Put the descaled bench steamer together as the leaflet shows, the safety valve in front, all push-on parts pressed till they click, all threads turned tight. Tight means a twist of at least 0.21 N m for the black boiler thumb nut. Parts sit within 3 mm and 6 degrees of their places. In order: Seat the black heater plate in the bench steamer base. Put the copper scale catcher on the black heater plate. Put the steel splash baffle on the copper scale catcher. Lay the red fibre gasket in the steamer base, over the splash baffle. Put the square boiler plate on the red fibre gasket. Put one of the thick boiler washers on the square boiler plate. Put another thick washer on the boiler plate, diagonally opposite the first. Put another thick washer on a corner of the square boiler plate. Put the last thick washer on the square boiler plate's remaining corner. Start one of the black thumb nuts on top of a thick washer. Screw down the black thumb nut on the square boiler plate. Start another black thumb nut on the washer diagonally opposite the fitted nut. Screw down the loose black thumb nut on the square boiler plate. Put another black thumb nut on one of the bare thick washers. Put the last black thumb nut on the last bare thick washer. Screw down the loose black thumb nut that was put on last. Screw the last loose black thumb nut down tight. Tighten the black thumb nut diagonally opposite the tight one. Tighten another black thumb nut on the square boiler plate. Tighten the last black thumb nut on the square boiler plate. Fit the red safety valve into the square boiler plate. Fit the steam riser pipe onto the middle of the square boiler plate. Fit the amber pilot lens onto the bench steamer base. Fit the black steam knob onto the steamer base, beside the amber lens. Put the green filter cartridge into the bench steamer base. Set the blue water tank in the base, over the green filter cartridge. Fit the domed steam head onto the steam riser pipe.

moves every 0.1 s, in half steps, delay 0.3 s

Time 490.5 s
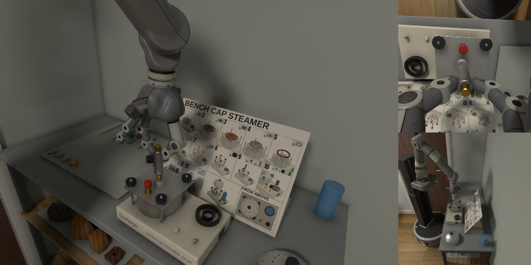C527 R482582380495600503417494555016t500479674i530608670m500519677r470599675e430445331

R502506501
R500504500
R500504500
R500506500
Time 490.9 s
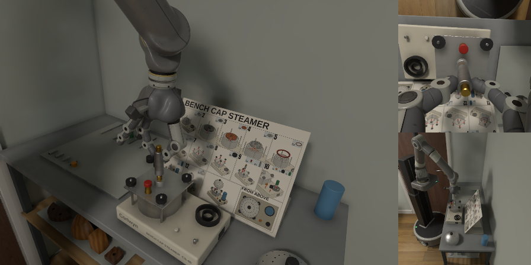C527 R483583380495600503417494555016t500479674i530608670m500519677r470599675e431446331

R500506500
R500504500
R500506500
R500508500
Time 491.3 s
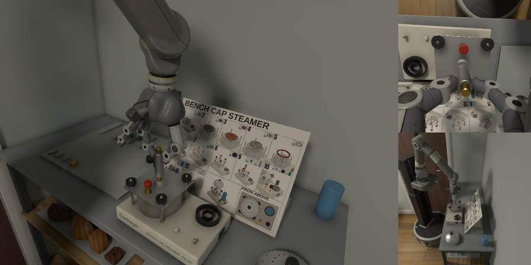C527 R483584380495600503417494555016t500479674i530608670m500519677r470599675e432446331

hold
hold
hold
hold
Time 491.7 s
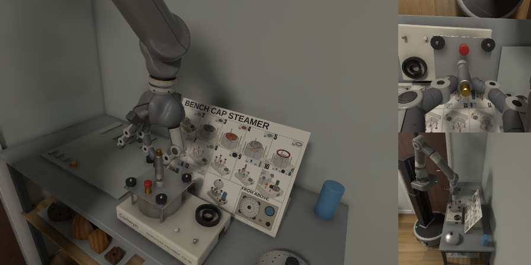C527 R483585380495600503417494555016t500479674i530608670m500519677r470599675e433447331

R500500500
R500504500
R500510500
R500514500
R500512500
R498512499
R498518499
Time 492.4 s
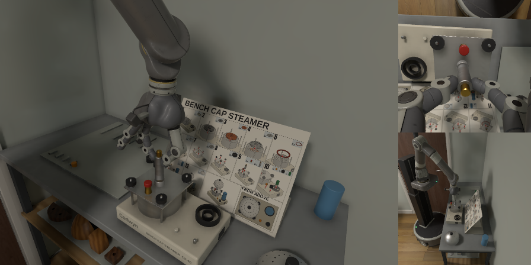C527 R483587380495600503417494555016t500479674i530608670m500519677r470599675e434447332

R498520499
R499520502
hold
hold
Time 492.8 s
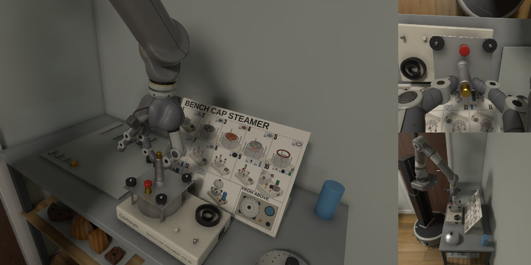C527 R483587380496600503417495555016t500480674i530608670m500519676r470599675e435448332

R499510502
R497500500
R499498502
R499496502
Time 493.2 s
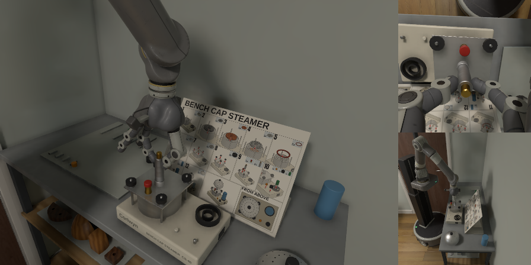C527 R483587380496600503417495555016t500480674i530608670m500519676r470599675e435448332

R500494500
R500492500
hold
hold
R499498502t500515494m500477490
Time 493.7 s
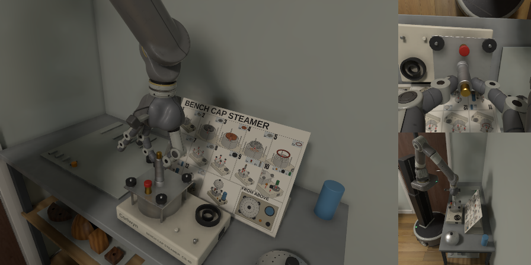C527 R483587380495600503417494555016t500479675i530608670m500519677r470599675e434447332

R499500502t500500499m500499500
Rt500499500m500501500
R500502500t500498500m500502500
Rt500497500m500503500
Rt500494500i500505497m500506500r500507496
Rt500493500i500509494m500506500r500514491
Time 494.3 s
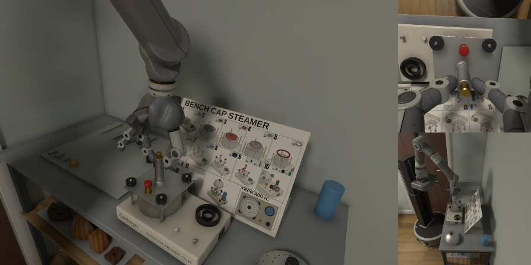C527 R482587380495600503417494555021t500476675i530608670m500520677r470599675e434447332

R500498500t500496501i500507495m500505501r500514491
R500488500i500506495r500514490
R498476499i500508494r500513490
R498468499i500508493m500501500
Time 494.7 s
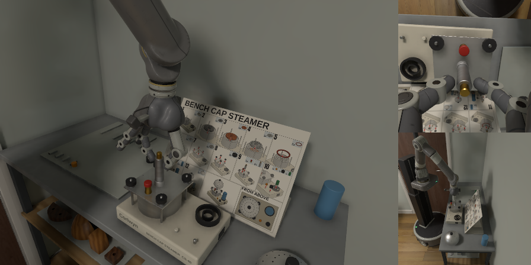C527 R482587380495600503417494555032t500470675i530613667m500526677r470608669e434447332

R500466500i500509492r500505495
R500470500i500505496r500502498
R500476500i500505496
Ri500503497
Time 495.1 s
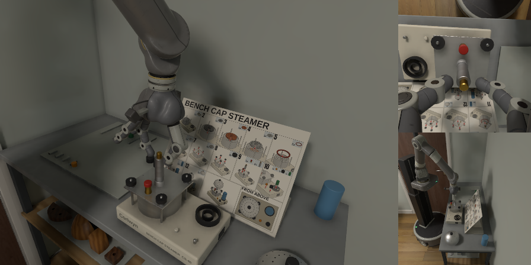C527 R482582380495600503417494555035t500470676i530620661m500528678r470623659e430445331

hold
R500500500i500502498
hold
hold
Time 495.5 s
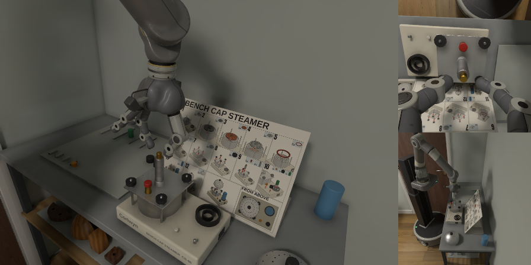C527 R482578380495600503417494555036t500470676i530623658m500528678r470624657e428444331

hold
R497486503500502500500t500502499i500502498m500496499
R490470505500506500500t500511497i500499501m500483495r500496504
R477458514500512500500t500503499i500502498m500496499r500501500
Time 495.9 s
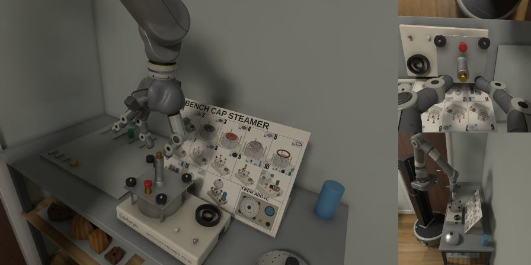C527 R482577380495600503417494555036t500470676i530623659m500528678r470624657e428444331

R461458524500520500500t500512497i500499500m500485495r500496503
R444462534498530499500t500498502i500503497m500506503r500502498
R429468542498538499500t500497502i500505496
R417476550500544500500i500503497r500505496
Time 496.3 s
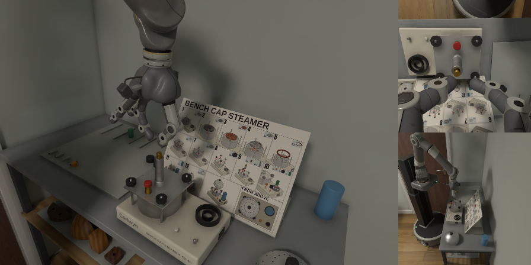C527 R478569383496600504422495563018t500476674i530621660m500518675r470622659e419440332

R409484556499550502500i500504497r500505496
R402492561499552502500r500503497
R400500564499554502500r500501499
R402508561499552502500r500502498
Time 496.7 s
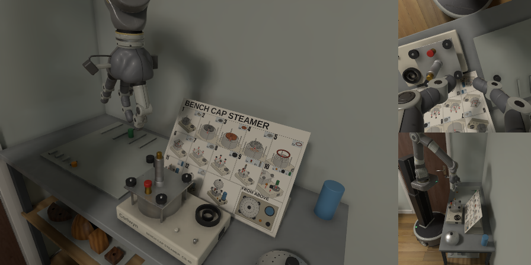C527 R463564392498600504443496582026t500474676i530623659m500523678r470623659e408437335

R408516555499550502500
R412524553499548502500
R414528553500548500500
R417534553500546500500
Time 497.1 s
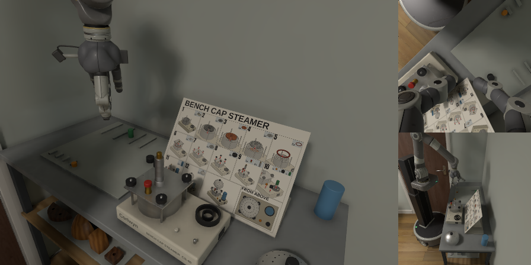C527 R439565408500600502485498599027t500474676i530624657m500524678r470623659e399436339

R420542550499544502500
R421552548500542503500
R424564548502540501500
R428574543502538501500
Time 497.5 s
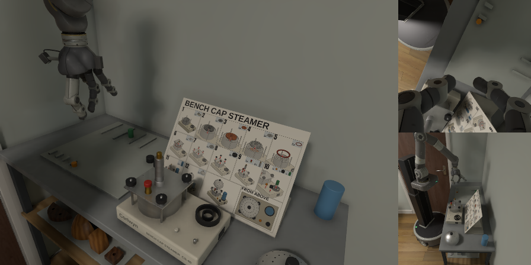C527 R420573419501600500520500598027t500474676i530624657m500524678r470623659e405438347

R438588538502534501500
R451596532502528501500
R466598521502518501500
R481592513503510500500e510548577
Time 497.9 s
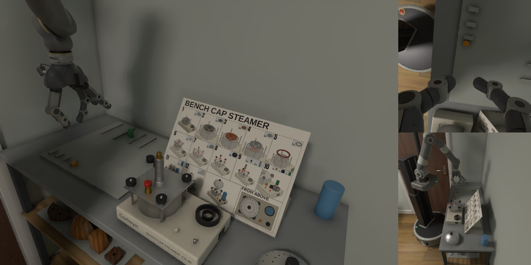C527 R405590429500600500547500588027t500474676i530624657m500524678r470623659e412445365

R493580505503506500500
R500564500
R501548498
R501534498
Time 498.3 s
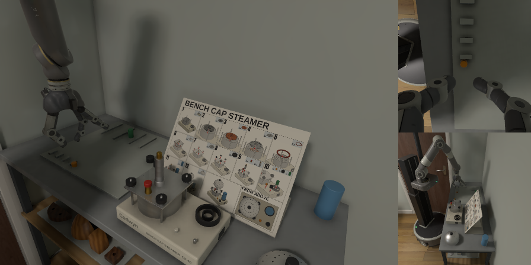C527 R399610432499600499556501583027t500474676i530624657m500524678r470623659e414456383

R502516501
hold
hold
hold
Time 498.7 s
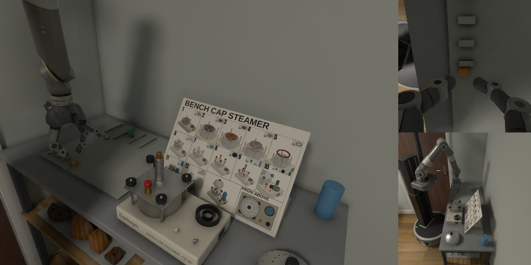C527 R399618432499600500556501583027t500474676i530624657m500524678r470623659e413461389

R500510497
R500520497
R500524497
R500522497
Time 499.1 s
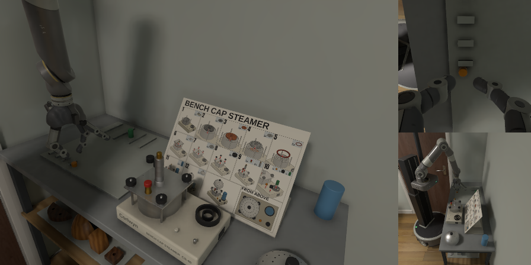C527 R399619432500600500556500583027t500474676i530624657m500524678r470623659e413461389

R498520499
R500518500
R500518500
R500516500
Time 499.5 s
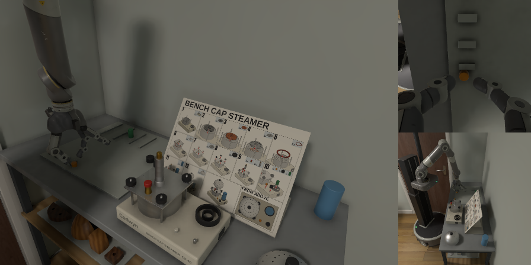C527 R399624431499600500556500583027t500474676i530624657m500524678r470623659e412464393

R501512498
R500510500
R500506500
hold
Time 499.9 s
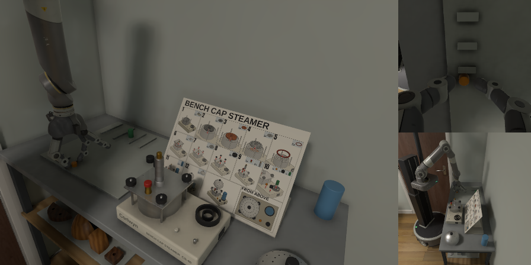C527 R399627432499600500556500583027t500474676i530624657m500524678r470623659e412467396

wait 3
Rt500505500m500495500r500502498
hold
Rt500505500m500495500
Rt500505500m500495500
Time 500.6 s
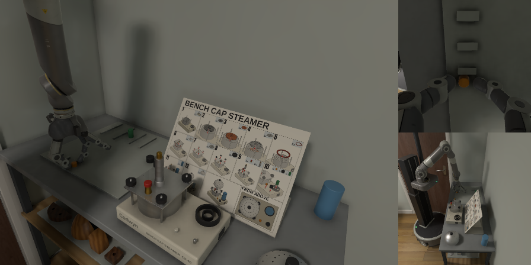C527 R399628432500600500556500583027t500474676i530624657m500524678r470623659e411467396

Rt500505500m500495500
Rt500504499i500499501m500494498r500502498
Rt500512495i500494505m500481492r500499501
Rt500519491i500493506m500471485r500495504
